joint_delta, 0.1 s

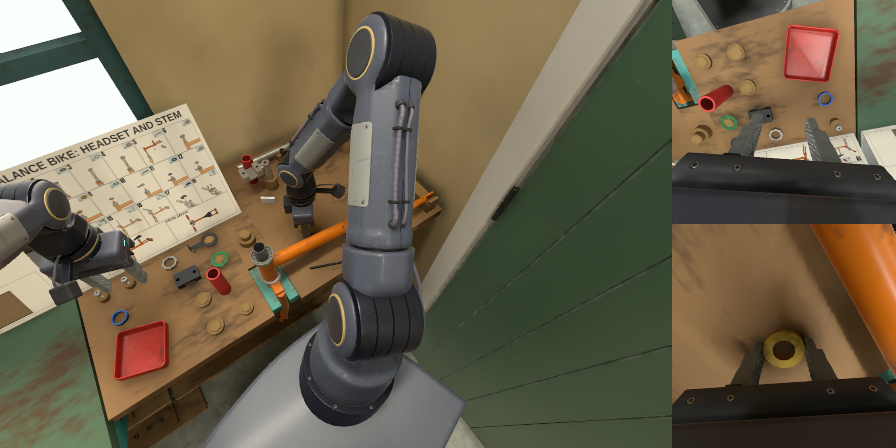R joints 39 34 11 114 -49 32 -30, 370 -375 796, 0 0 -100, -68 73 0, 46. L joints -33 43 -5 87 -16 61 3, 471 -1 961, 0 0 -100, 57 82 0, 52. Torso joints 512. Base. Camera 17 -57 1513, 34 -43 -84, -78 -62 0

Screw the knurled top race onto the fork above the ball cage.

R504482512504514515484490 L500499500501500500500500 B500500500
